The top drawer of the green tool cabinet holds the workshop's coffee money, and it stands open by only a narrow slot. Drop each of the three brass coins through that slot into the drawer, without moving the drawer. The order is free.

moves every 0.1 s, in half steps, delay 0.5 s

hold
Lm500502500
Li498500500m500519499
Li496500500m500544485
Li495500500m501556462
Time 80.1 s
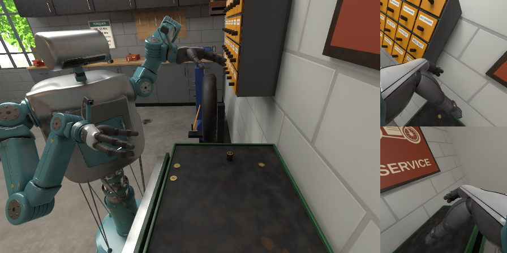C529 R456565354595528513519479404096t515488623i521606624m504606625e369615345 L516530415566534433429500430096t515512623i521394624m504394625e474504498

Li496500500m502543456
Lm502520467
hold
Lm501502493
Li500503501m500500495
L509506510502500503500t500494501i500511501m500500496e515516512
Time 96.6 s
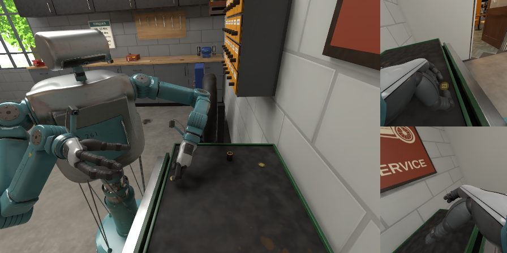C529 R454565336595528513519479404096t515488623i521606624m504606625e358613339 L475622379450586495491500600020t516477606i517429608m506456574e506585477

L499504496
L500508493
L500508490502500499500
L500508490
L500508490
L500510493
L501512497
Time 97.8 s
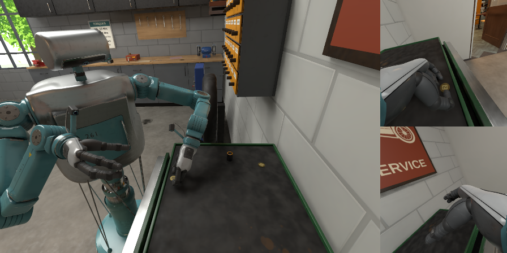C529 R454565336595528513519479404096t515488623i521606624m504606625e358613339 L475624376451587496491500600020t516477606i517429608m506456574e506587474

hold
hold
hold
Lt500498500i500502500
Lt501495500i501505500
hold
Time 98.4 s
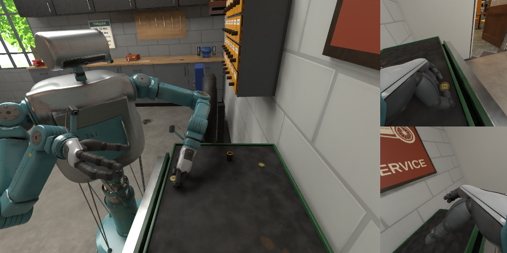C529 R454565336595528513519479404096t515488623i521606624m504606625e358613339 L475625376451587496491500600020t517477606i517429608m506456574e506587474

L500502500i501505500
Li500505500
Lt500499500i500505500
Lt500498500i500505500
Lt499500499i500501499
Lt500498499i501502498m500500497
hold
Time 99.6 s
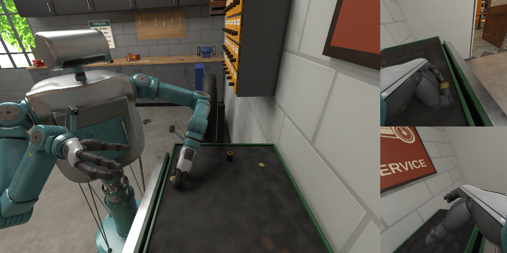C529 R454565336595528513519479404096t515488623i521606624m504606625e358613339 L475626376451587496491500600011t518472606i518436607m506456572e506587474

L500472500
L500470500
L499478498
hold
hold
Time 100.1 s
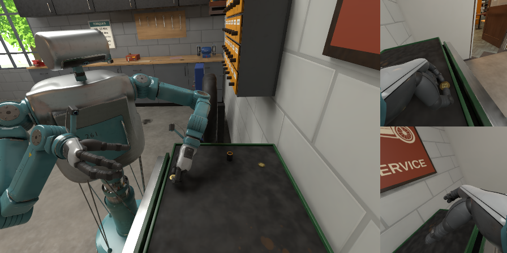C529 R454565336595528513519479404096t515488623i521606624m504606625e358613339 L475623376451587496491500600011t518472606i517436609m506456568e506587474

hold
L497490495498500494500
L491480490496502483500
L487474485497502473500
L484472480495502467500
L483474478493502464500
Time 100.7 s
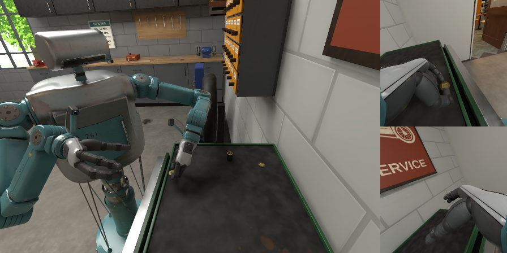C529 R454565336595528513519479404096t515488623i521606624m504606625e358613339 L475618376451587496491500600011t518472606i518436608m506456568e507585474

L480478477491504462500
L480486477493504464500
L482494476494504463500
L482498476497506463500
L482500476500506461500
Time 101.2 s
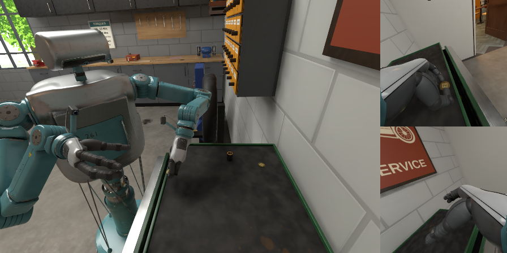C529 R454565336595528513519479404096t515488623i521606624m504606625e358613339 L473613372469595493493505600011t518472606i518436608m506456568e508582468

L480500475503506462500
L480500475504504463500
L480500475506504462500
L482502476509504463500
L479510476509502463500
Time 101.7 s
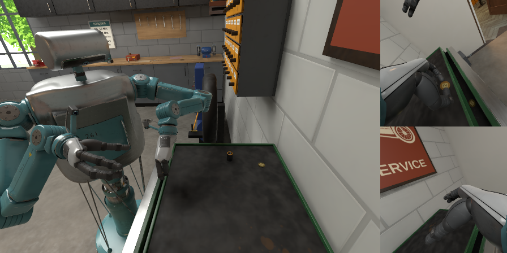C529 R454565336595528513519479404096t515488623i521606624m504606625e358613339 L470610366503599488501512599011t518472606i518436608m506456568e506580455

L477522477508502466500
L479546483505502472500
L485564488502502482500
L494566494502500492500
L503556498501500497500
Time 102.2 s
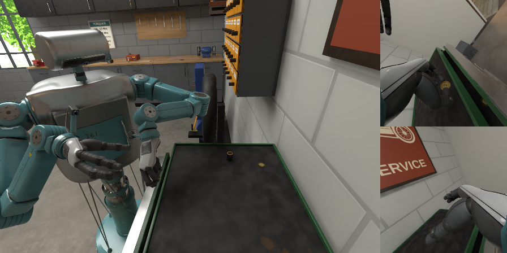C529 R454565336595528513519479404096t515488623i521606624m504606625e358613339 L466611359536593493508505600011t518472606i518436608m506456568e501576436

L506542501
L506528501
L503514501
hold
L500500500
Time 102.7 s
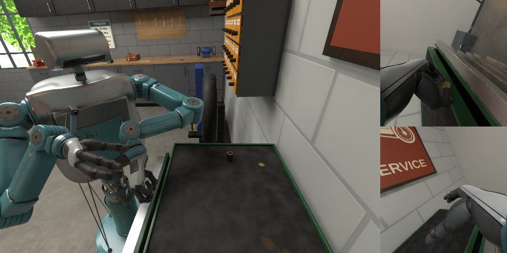C529 R454565336595528513519479404096t515488623i521606624m504606625e358613339 L463622356552585496509500600011t518472606i518436608m506456568e496580429

hold
L500500500
L502506499
L502514499
L502512499t500499500i500501500
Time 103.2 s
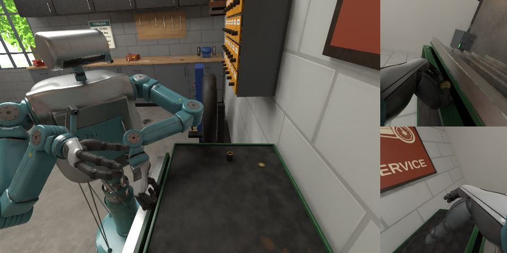C529 R454565336595528513519479404096t515488623i521606624m504606625e358613339 L464629356552585495509500600011t518472606i518436608m506456568e496583431

L500506500t500501500i500499500
Lt500502500i500498500
L500494500t500503500i500497500
L497472499t499506501i499493500m500500502
L496450501t499504500m500500504
L506428506497498499500m500500505
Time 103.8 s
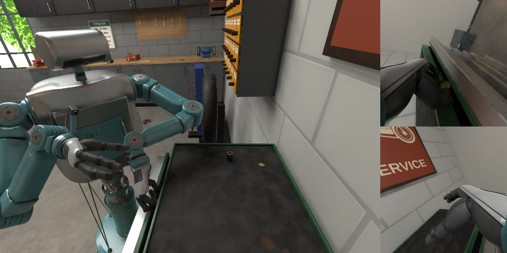C529 R454565336595528513519479404096t515488623i521606624m504606625e358613339 L464631356552585495509500600011t518472607i518436608m506456568e495584431

L527416511494496502500e521466520
L561430522485494503500m500500502
L587454533478492503500m500500501
L602478537473490503500
L605494538472490505500
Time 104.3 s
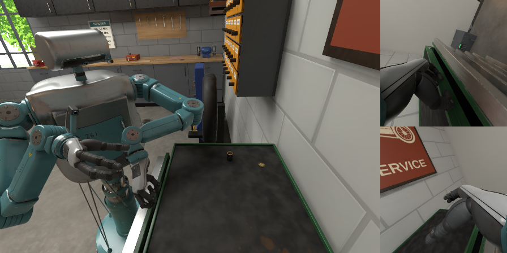C529 R454565336595528513519479404096t515488623i521606624m504606625e358613339 L463624356552585495509500600020t517477607i517429608m506456571e496581430

L605500540472488502500
L606502542477486501500
L605502540481482501500
L605502538487478502500
L604500536495476503500
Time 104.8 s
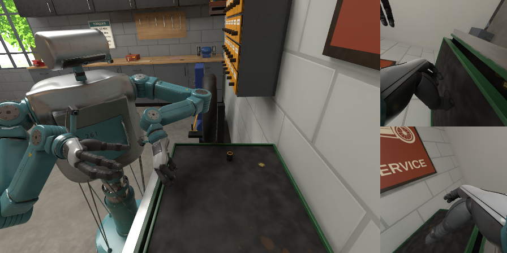C529 R454565336595528513519479404096t515488623i521606624m504606625e358613339 L486610363550584482501521598020t517477606i517428608m506456574e507577454

L606498535501472504500
L604500533506470508500
L602502533509468510500
L596504532513468513500
L588510527516468516500
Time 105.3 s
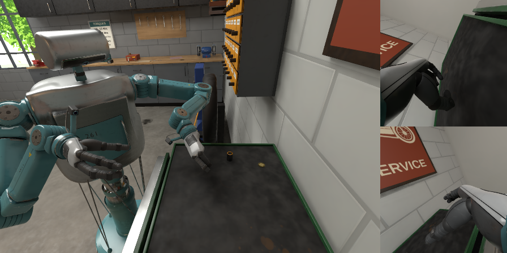C529 R454565336595528513519479404096t515488623i521606624m504606625e358613339 L514611374552582479484534592020t517477606i517428608m506456574e509576476

L584514525518468517500
L581518523517470515500
L572522521515474514500
L564524520512476514500
L554522516511480512500
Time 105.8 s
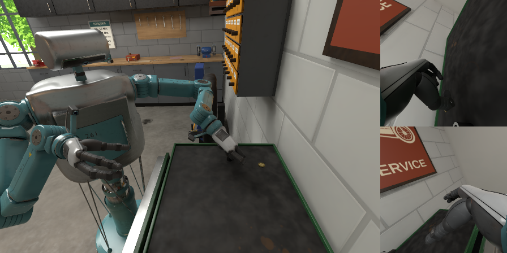C529 R454565336595528513519479404096t515488623i521606624m504606625e358613339 L540612383546589501454522586020t517477606i517428608m506456574e509573477

L545522513508484509500
L533522509503490505500
L519518507501494502500
L509512503
L503504501
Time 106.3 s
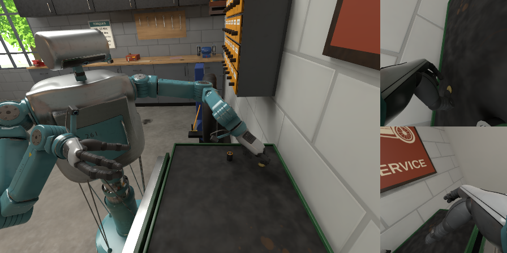C529 R454565336595528513519479404096t515488623i521606624m504606625e358613339 L557617389532592521435505575020t517477606i517428608m506456574e509572469

L500500500500500500500
hold
L500500500
L500504500
L501510502
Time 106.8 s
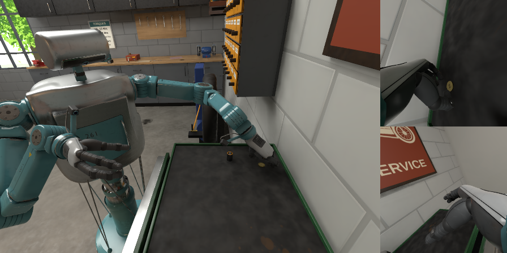C529 R454565336595528513519479404096t515488623i521606624m504606625e358613339 L563622391527593526429500571020t517477606i517428608m506456574e509573464

L501512502
L503512501
L503510501
L501510502
L500512500
L500512500
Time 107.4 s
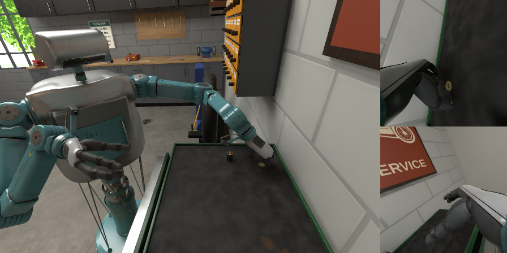C529 R454565336595528513519479404096t515488623i521606624m504606625e358613339 L563623391526593526429500571020t517477606i517428608m506456574e509574464

L500500500
hold
hold
L498500501
hold
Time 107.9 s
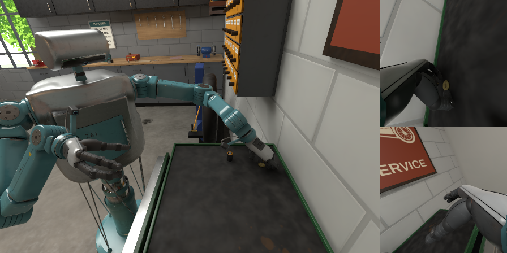C529 R454565336595528513519479404096t515488623i521606624m504606625e358613339 L564625391527593526429501571020t517477606i517429607m506456574e509575464

Li500501500
Lt500497500i500504500
Lt500495500i500505500
Lt501495500i501505500
Li501505500
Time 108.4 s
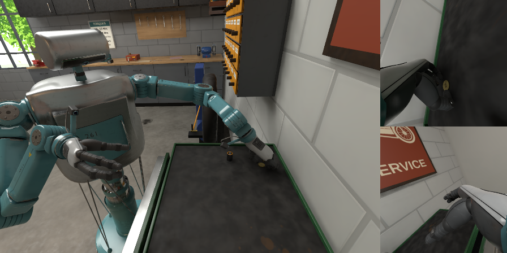C529 R454565336595528513519479404096t515488623i521606624m504606625e358613339 L564625391527593526429500571020t517477606i517428608m506456574e509574464

Li501505500
Lt500499500i500505500
L500502500t500498500i500505500
Lt500501499i500501499
Lt500498498i500502498m500500498
Lm500500497
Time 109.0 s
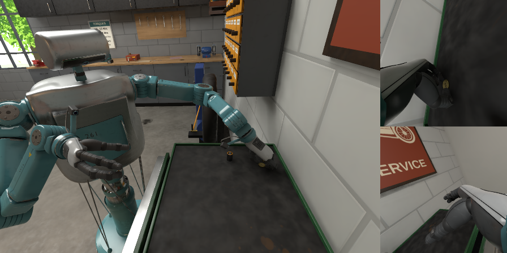C529 R454565336595528513519479404096t515488623i521606624m504606625e358613339 L564625391527593526429500571011t518472606i518436608m506456574e509574464

Lt500496499i500504499m500500497
Li501504499m500500497
L500500500t500498499m500500497
L502496499t500498499m500500497
L502490499m500500497
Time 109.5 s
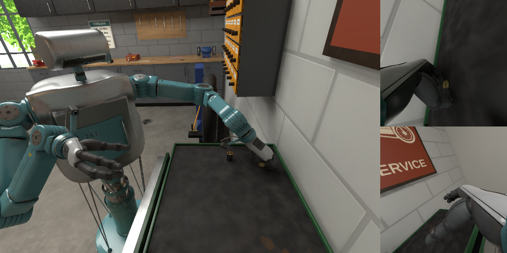C529 R454565336595528513519479404096t515488623i521606624m504606625e358613339 L564625391526593526429500571011t518472606i518437607m506456572e509574464

L500482500t500499499i500504499m500500497
L500476500i500503499m500500499
L500470500
L500470500m500500501
L500482500m500500501
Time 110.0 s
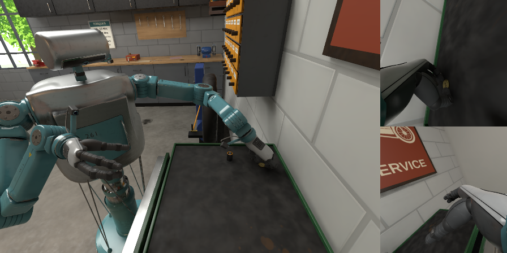C529 R454565336595528513519479404096t515488623i521606624m504606625e358613339 L564624391526593526429500571010t518472607i518436608m506456568e509574464

hold
hold
L477492491504506495500
L449484481505512489500
L424480474508516483500
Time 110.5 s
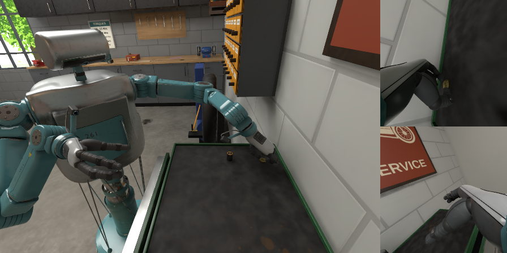C529 R454565336595528513519479404096t515488623i521606624m504606625e358613339 L564618391527593526429500571010t518472606i518436608m506456567e509572465

L408480468508520480500
L398480463509524477500
L393484463510524476500t500498499i501505498
L392490462510524476500
L392494462510524476500t500497499m500500499
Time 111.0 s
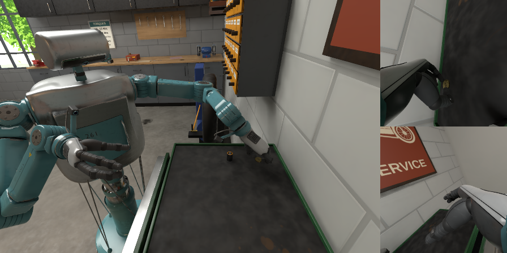C529 R454565336595528513519479404096t515488623i521606624m504606625e358613339 L554615388535590527435503576010t518472606i518436608m506456567e509571466

L392498462510524476500i501505498m500499498
L392502462510526476500e489490437
L392504462509526474500t499497498m500499498e486468425
L393504463509524474500e478454414
L393504463510524476500e464450404
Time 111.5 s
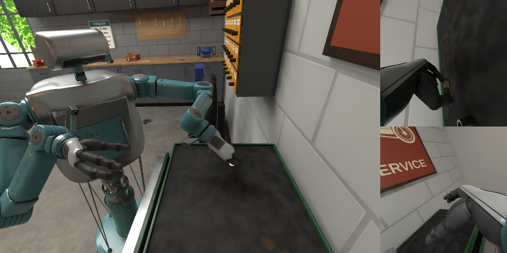C529 R454565336595528513519479404096t515488623i521606624m504606625e358613339 L527611378560577523455508589010t518471607i518437608m506456567e509572459

L393504463510524476500e454444400
L392504465510524476500e439444396
L394506465510524476500e422448396
L397510466510524479500e420474409
L402518470508522480500t500498499
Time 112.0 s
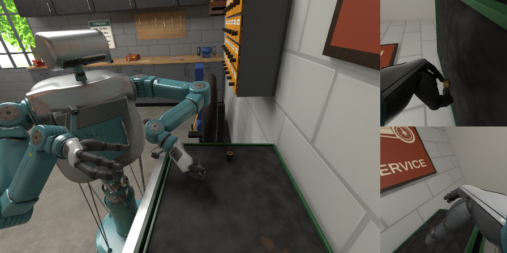C529 R454565336595528513519479404096t515488623i521606624m504606625e358613339 L499611368580558512479508597010t517471607i518437608m506455565e503564438

L417536477508518483500
L439552481507514488500t500499499i501504498m500501502e450550459
L472556490e475554481
L496554498m500501502e492544496
L506542501500502500500m500500502e498532501
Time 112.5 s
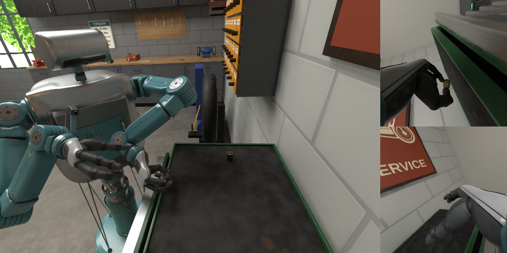C529 R454565336595528513519479404096t515488623i521606624m504606625e358613339 L472612359592539497502502600010t517471607i518437608m506455565e484555413

L504528499e502526503
L504514499
hold
hold
hold
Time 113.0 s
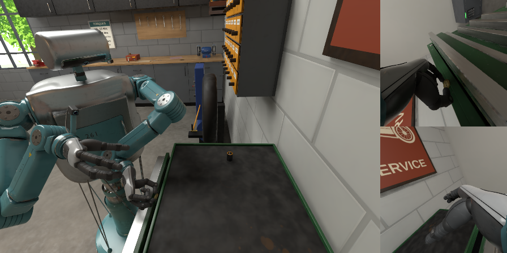C529 R454565336595528513519479404096t515488623i521606624m504606625e358613339 L464625356594534492509499600010t518471607i518437608m506456567e477567407

L500506500497500499500
L500512500i500503499
L500512500t500499500i500501500e492502496
Lt500501500i500499500
Lt500502500i500498500
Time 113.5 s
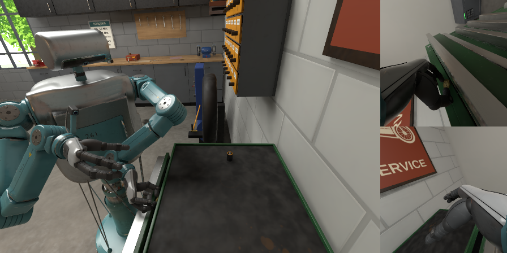C529 R454565336595528513519479404096t515488623i521606624m504606625e358613339 L465627356594534492509499600010t518471607i518437608m506456568e477568408

L498496501500498500500t500503500i500497500
L496476501t499506501i499493500m500500502e504494502
L491454501t500501499i500497499m500500504e507480503
L493432500t499506500i499493499m500500505e504446499
L496416501t499509501i499490500e499420498
